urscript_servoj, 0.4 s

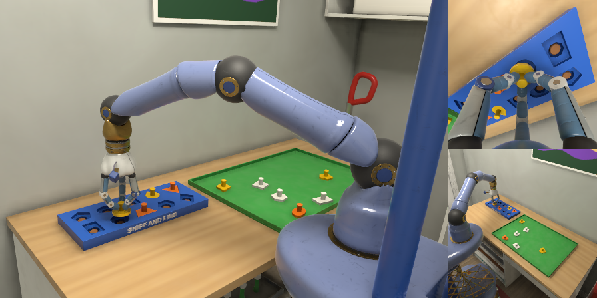R joints -36 58 -15 59 13 65 -3, 592 291 74, -1 -1 -100, 91 42 -1, 10, tips 0 -13 146, 11 6 146, -12 6 146. Torso joints 471. Base. Camera -253 738 553, 68 -66 -32, -68 -73 5
servoj([-0.6253, 1.0101, -0.2564, 1.0327, 0.2341, 1.1334, -0.0440])
rq_move(237)
set_thumb([0.000, -0.013, 0.146])
set_index([0.011, 0.006, 0.146])
set_middle([-0.012, 0.006, 0.146])
set_torso([0.471])
set_base([0.000, 0.000, 0.0000])

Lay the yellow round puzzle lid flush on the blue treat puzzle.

servoj([-0.6313, 1.0345, -0.2533, 1.0329, 0.2350, 1.0985, -0.0366])
rq_move(255)
set_thumb([0.000, -0.008, 0.144])
set_index([0.006, 0.003, 0.144])
set_middle([-0.005, 0.001, 0.142])
set_base([0.000, 0.000, 0.0001])
